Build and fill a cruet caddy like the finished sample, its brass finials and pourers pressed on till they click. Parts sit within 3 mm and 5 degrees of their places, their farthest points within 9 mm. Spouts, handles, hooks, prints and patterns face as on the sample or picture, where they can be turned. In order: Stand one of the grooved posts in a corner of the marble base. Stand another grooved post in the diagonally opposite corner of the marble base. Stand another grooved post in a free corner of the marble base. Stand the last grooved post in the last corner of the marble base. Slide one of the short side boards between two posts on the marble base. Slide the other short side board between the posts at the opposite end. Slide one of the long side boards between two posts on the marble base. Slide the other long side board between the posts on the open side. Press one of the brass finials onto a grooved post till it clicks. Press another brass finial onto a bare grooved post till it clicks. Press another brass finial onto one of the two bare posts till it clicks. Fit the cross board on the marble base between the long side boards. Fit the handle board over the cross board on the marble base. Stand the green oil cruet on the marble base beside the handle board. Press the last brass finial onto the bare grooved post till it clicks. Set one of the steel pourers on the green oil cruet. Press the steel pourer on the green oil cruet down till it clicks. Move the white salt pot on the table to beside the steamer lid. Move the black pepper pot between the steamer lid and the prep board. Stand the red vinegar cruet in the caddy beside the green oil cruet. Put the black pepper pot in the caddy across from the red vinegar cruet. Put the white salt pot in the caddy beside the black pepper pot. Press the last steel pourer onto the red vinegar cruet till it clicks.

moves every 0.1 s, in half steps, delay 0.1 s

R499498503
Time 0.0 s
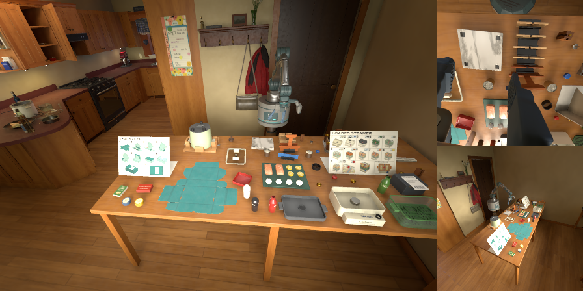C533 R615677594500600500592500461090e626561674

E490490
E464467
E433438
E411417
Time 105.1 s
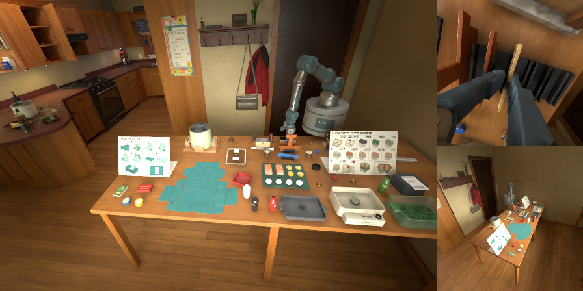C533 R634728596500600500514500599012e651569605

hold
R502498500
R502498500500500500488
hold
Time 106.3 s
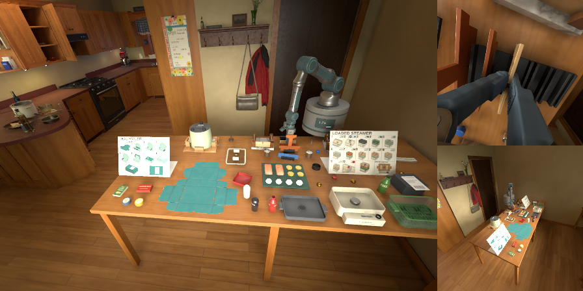C533 R634727595500600500514500599005e651569604

R493434507
R482422515
R456422529
R431434542
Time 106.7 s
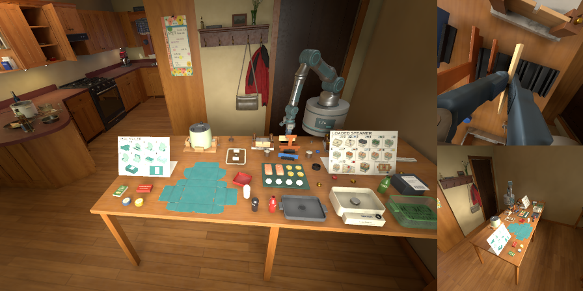C533 R631714597499600500514501599005e655560609

R411452553502504500500
R401466559502506500500
R398478560502506502500
R396484560500506502500
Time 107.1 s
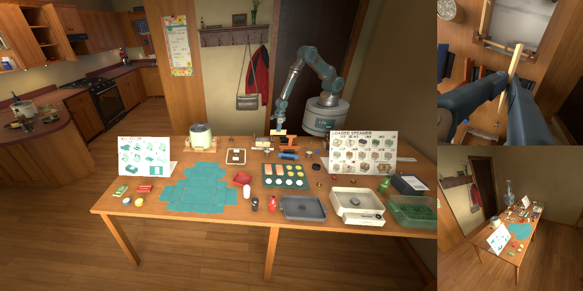C533 R612706608500600500517500599005e654556620

R399488560500506502500
R405492556
R425502545500502502500
R447514531
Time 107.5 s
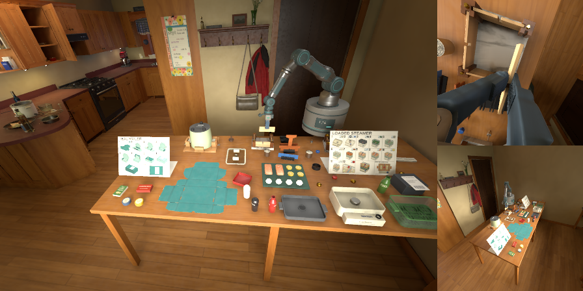C533 R589704621500600500520500598005e646563631

R473520518
R493520506
R502510502
hold
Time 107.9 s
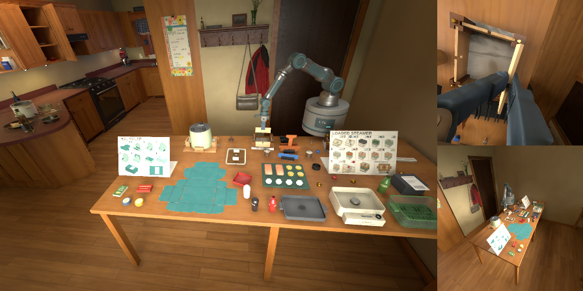C533 R585709623500600500520500598005e643568632

hold
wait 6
R502502502502500500500
R502506502
R502508502502500500500
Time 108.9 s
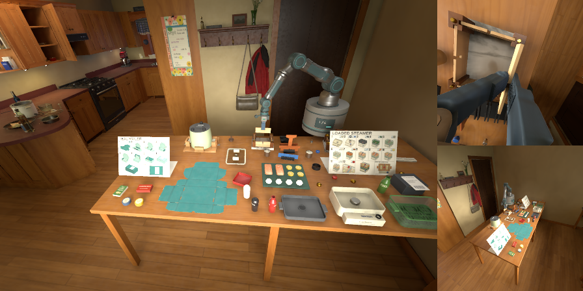C533 R586709623500600501520499598005e642568632

R502506502
R502506502
R502508502
R502508502
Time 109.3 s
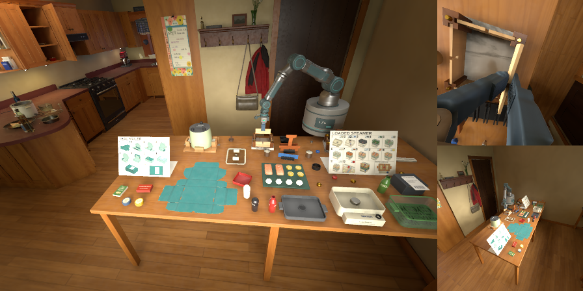C533 R586711623500600501520499598005e642570632

R502508502
R502504500
hold
hold
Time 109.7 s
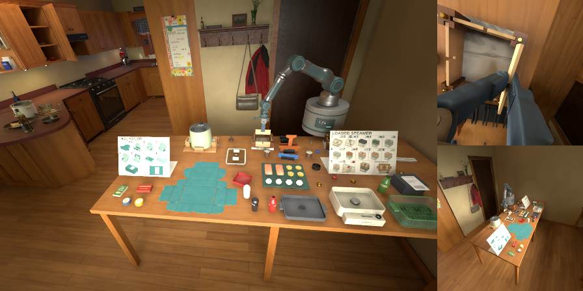C533 R586713623500600501520499598005e641571631

hold
R502510502
R502524502
R502534502
R504536501
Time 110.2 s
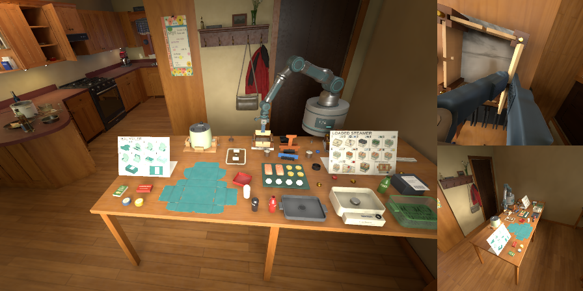C533 R585716623500600501520499598005e640573631

R504532501
R502526500
R500518500
R502512502
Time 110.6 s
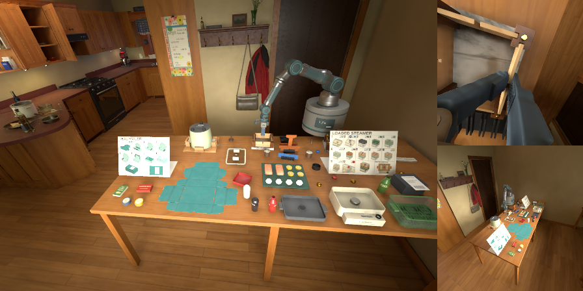C533 R585724623500600501520499598005e637579631

R502506502
hold
hold
R502498502
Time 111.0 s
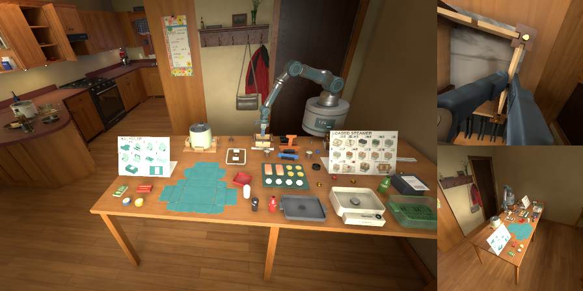C533 R586725623500600501520499598005e637580631

hold
hold
hold
R502496502
hold
hold
hold
R502498502500500500510
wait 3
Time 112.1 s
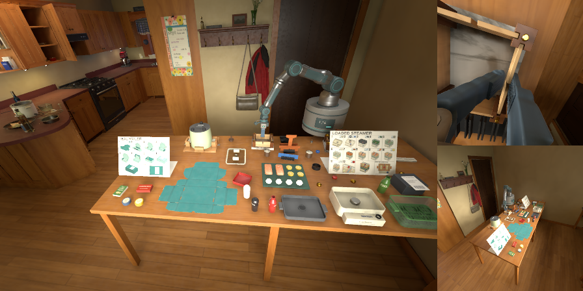C533 R586725623500600501520499598016e637580631

hold
hold
R505478503
R505458505
R504436501
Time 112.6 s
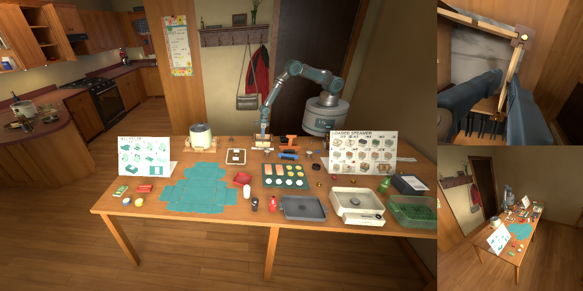C533 R586723624500600501520499598016e637579631

R508428490
R519444461
R533468432500502500504
R546488405500504500500
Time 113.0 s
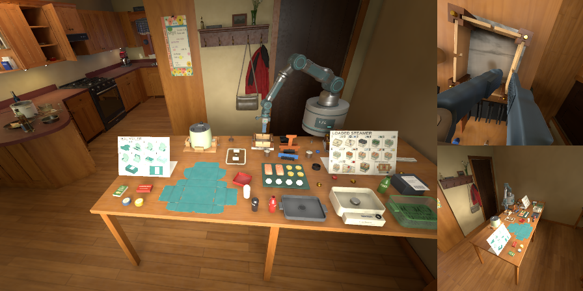C533 R588711619500600501520499598016e642569630

R550492391500506500506
R556496385
R557496384498504500500
R556496383498504500500
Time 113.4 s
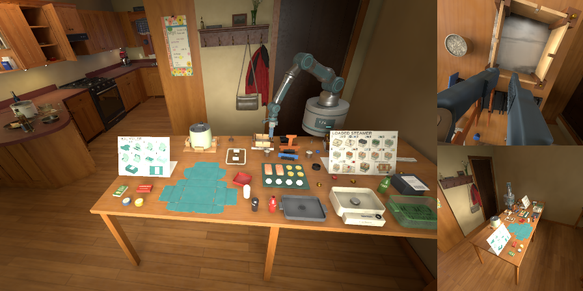C533 R599710596500600502524498597022e648566616

R556494385498506499505
R555494385498506499500
R555494383
R556494382498504501500
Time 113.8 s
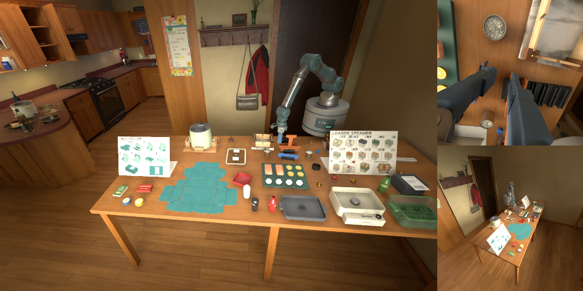C533 R611709568500600501528499596027e657566598

R556494384498504501504
R555496383498504499500
R555496385498504499500
R556496384498506501500
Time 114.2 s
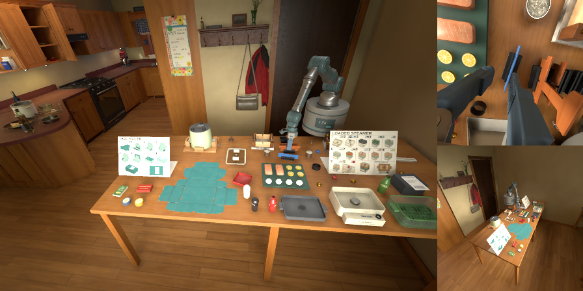C533 R623709543500600501531499595031e665569584

R555494385498506501504
R556496384497504499500
R554494383497504499500
R556494384498504501500
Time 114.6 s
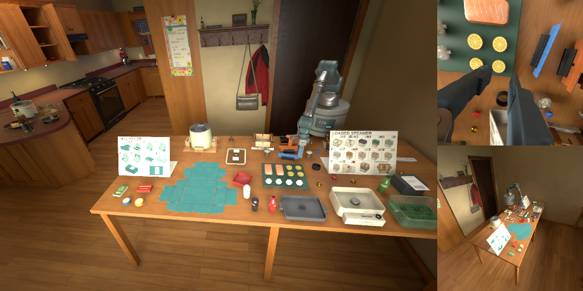C533 R634708519500600501534499594035e674575572

R555494384498504501505
R555496385497504499500
R555496387497506499500
R551496394
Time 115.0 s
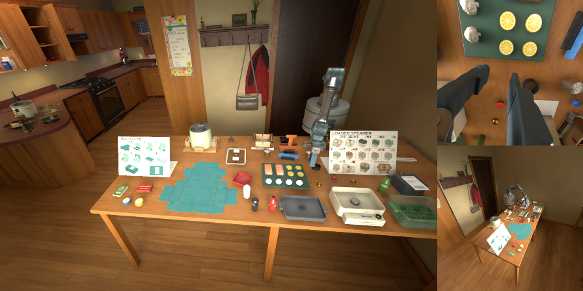C533 R645708494500600501538499593040e682586561

R544502406498504501500
R532528437
R519554464498502501503
R505572487
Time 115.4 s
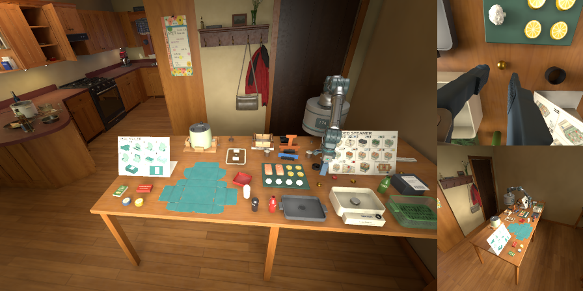C533 R652714479500600501540499592040e687601554

R501574497
R500556504
R500534504
R502512504
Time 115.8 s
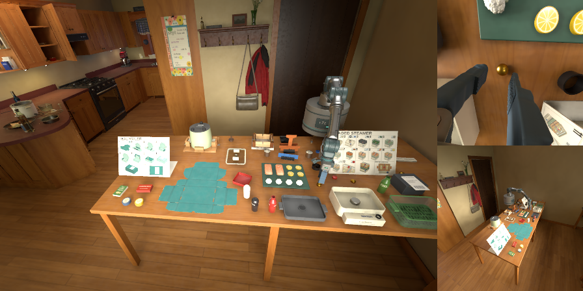C533 R652725479500600501540499592043e687611553

hold
hold
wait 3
R500498504
hold
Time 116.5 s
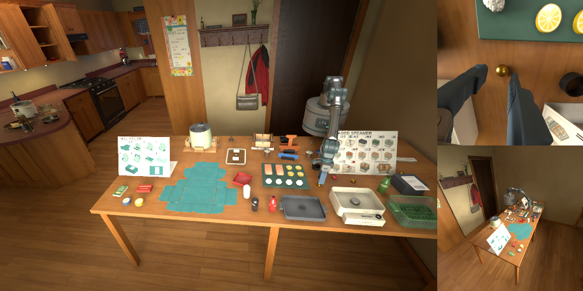C533 R652727479500600500540500592043e686612553

hold
R501496502
hold
R501498502
R500512500
R499526498499498498500
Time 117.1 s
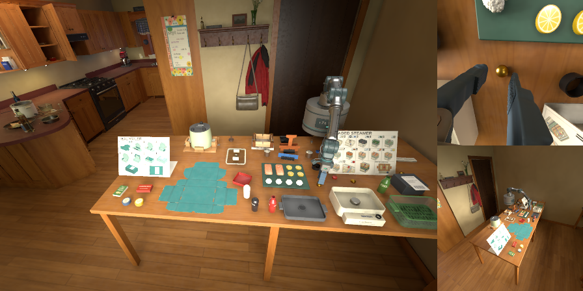C533 R652727479500600500540500592043e686612553

R500536500
R500534500498500501493
R502528499
R502518499
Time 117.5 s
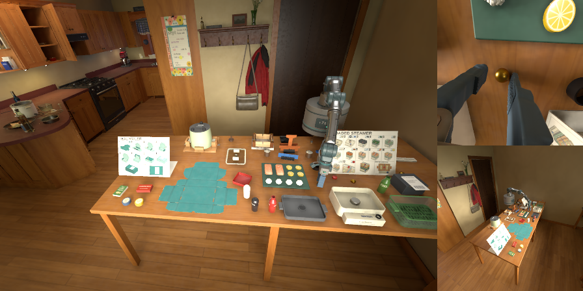C533 R652734478500600500539500592043e686620553

R500508500
hold
hold
R502496504500500500464
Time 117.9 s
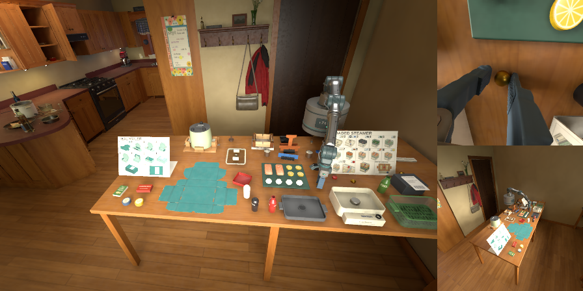C533 R651737477500600500539500592036e686624553

hold
hold
hold
hold
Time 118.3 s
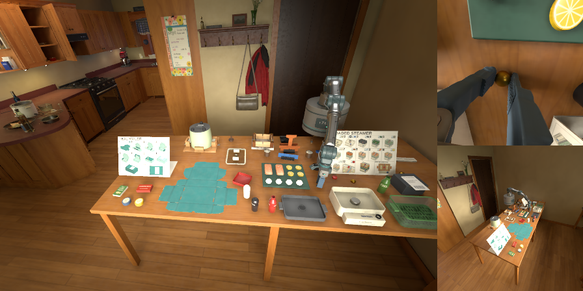C533 R651737477500600500539500592028e686624553

hold
R502476504
R499454509
R490428526
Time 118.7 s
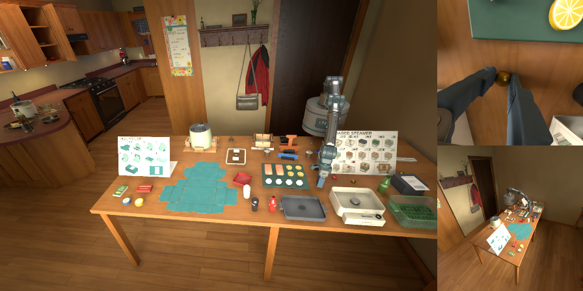C533 R651734478500600500539500592027e686618553

R480420550
R466424578500510500500
R456440600502522499500
R451460613501530497500
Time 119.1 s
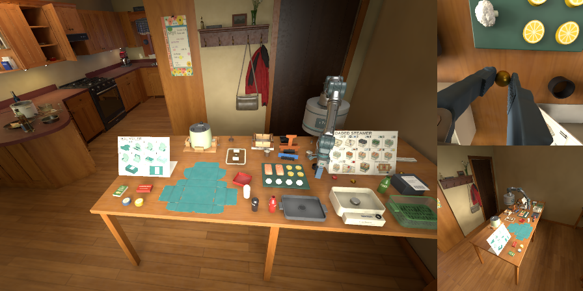C533 R646719489499600499544501590027e681594559

R449474619501532497500
R447482622502532499500
R447484621503528501500
R447486621503526500500
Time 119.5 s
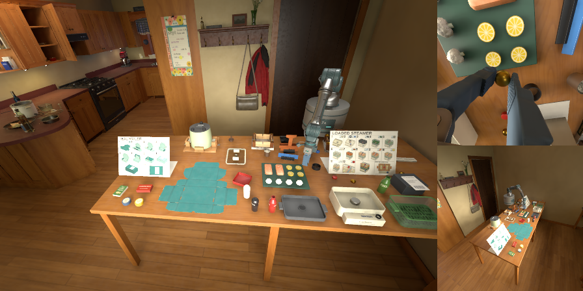C533 R636715511501600499561501580027e675582568

R447488621502526499500
R447488620501526499500
R448486619501526501500
R448486619501526501500
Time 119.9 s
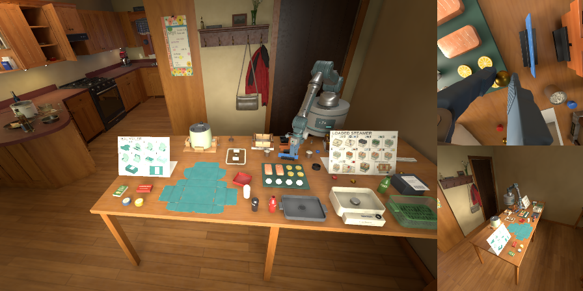C533 R623712539501600499576500565027e664572583

R449486621502526501500
R449486621501526498500
R448486619500528500500
R450488617502532501500
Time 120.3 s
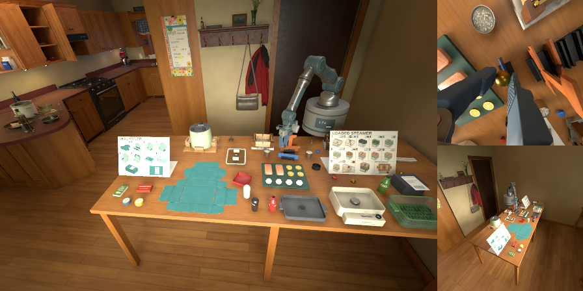C533 R613710561501600499586500551027e658568594

R452492613502532501500
R460500594502520501500
R470512572
R484520539
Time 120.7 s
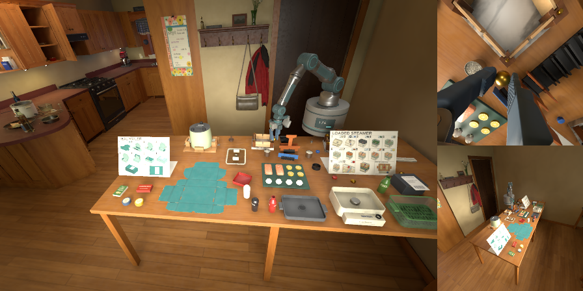C533 R603709584501600498594500533027e651566608

R495522513
hold
R503502499
hold
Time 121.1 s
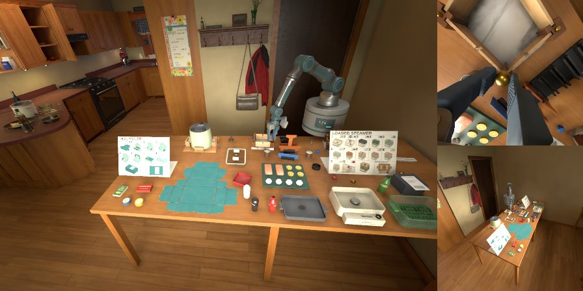C533 R601714588501600499595500533027e648569610

hold
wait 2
R504498499
hold
hold
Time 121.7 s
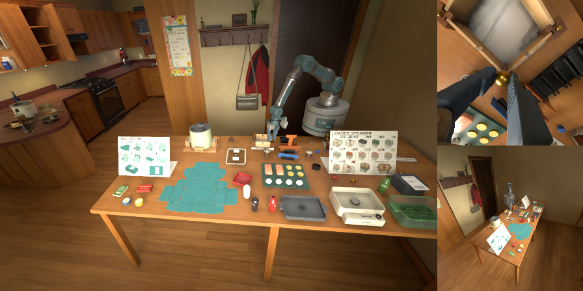C533 R601714588500600499595500533027e648569610

R502496501
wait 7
R504500499
R507504498501502503500
R507508498
R504508499
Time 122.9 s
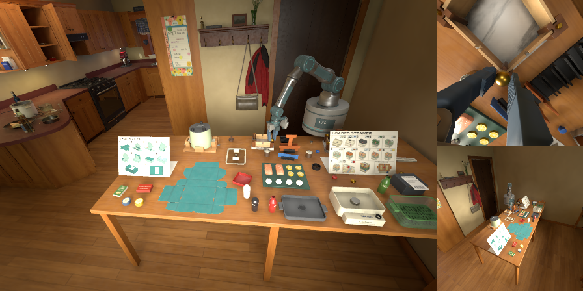C533 R601714588500600500595500532027e648569610

R502508501
R501508503
R502506501
R504510501
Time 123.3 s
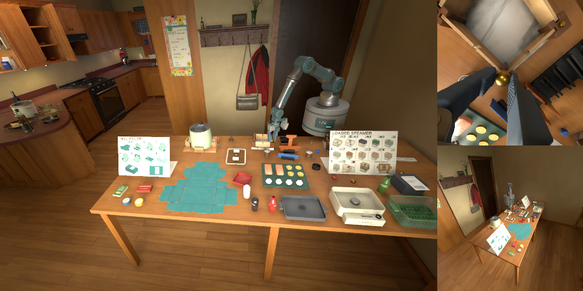C533 R601716588499600500595501532027e648570609

R504514501
R502498501500500500500
hold
hold
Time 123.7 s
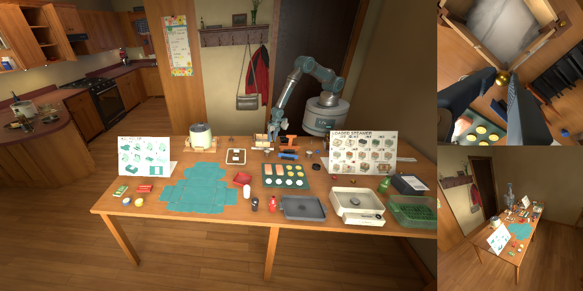C533 R601716588499600500595501532027e648570609

hold
hold
hold
R506488502
R506482502
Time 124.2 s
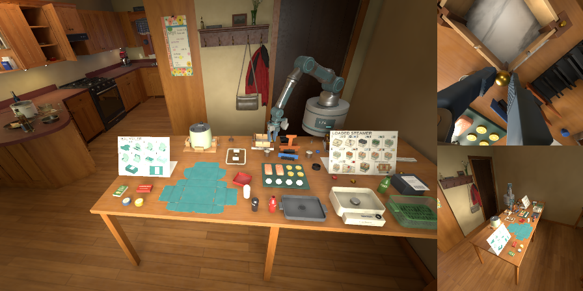C533 R601716588499600500595501532027e648570609

R504482501
hold
hold
hold
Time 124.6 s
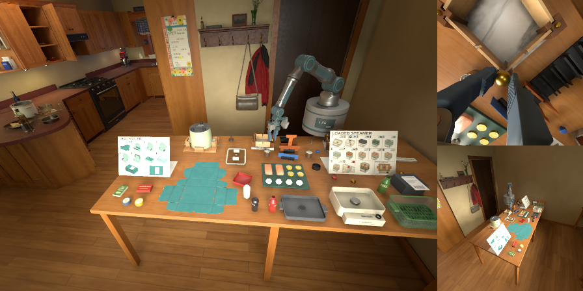C533 R601714588499600500595501532027e649568609

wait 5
R501500503
R501504503499498497500
R501506503
R501508503
R502508501
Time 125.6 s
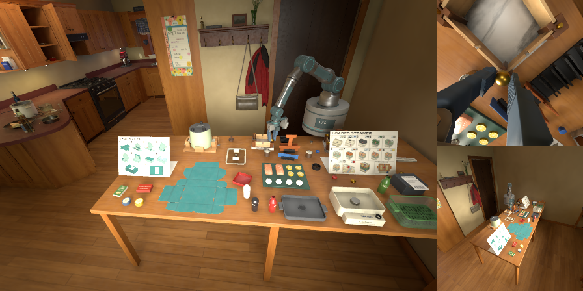C533 R601715588500600499595500533027e648570610

R502508501
R502508501
R502508501
R502508501
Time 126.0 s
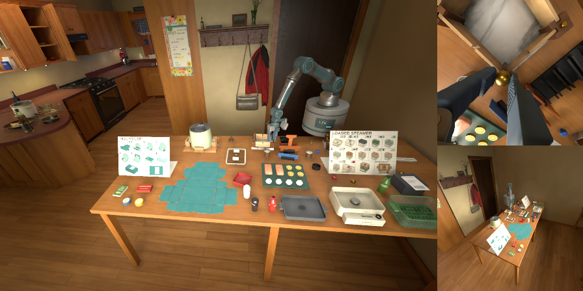C533 R601718588500600499595500533027e647572609

R504510501
R504512501
R502498501500500500500
hold
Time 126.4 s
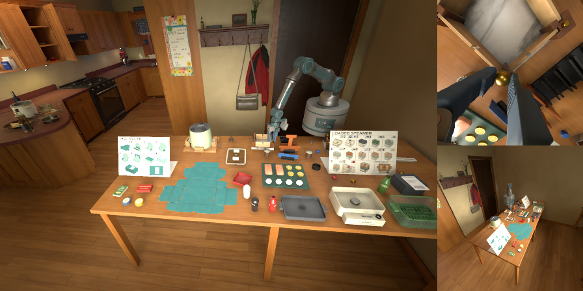C533 R601718588499600499595501533027e647572609

hold
hold
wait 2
R504498501502500501510
hold
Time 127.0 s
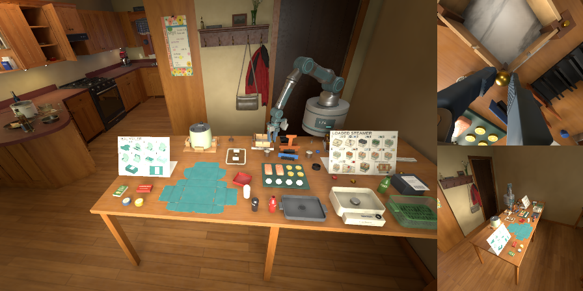C533 R601718588499600499595501532027e647572609

hold
R502498501
hold
hold
R504476501
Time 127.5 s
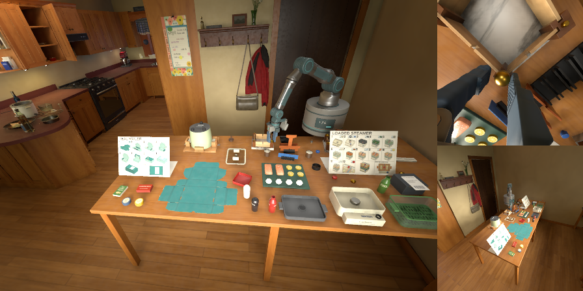C533 R601718588500600500595501533037e647572609

R508458496
R519458470
R532472439
R542484409500504500500
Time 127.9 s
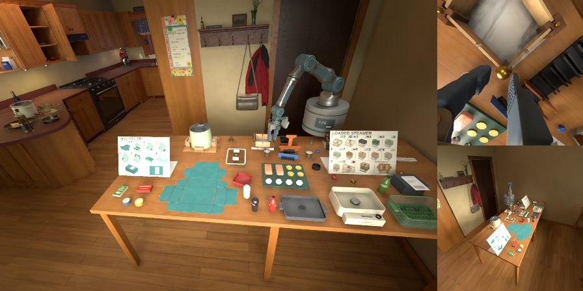C533 R603712586499600499595501532037e650567608

R548490392500506500500
R552494387499506497500
R553496385499504497500
R552498384498504499500
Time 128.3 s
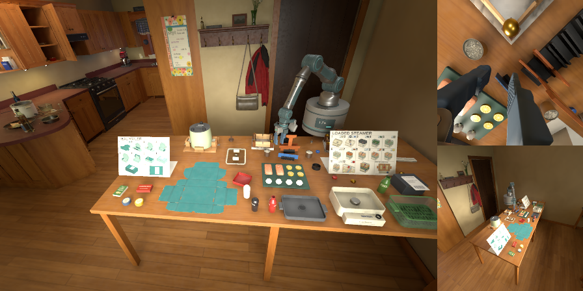C533 R612710564500600500596500529037e657567596

R552498382500504500500
R556498385498506499500
R560498388
R568498394498504499500
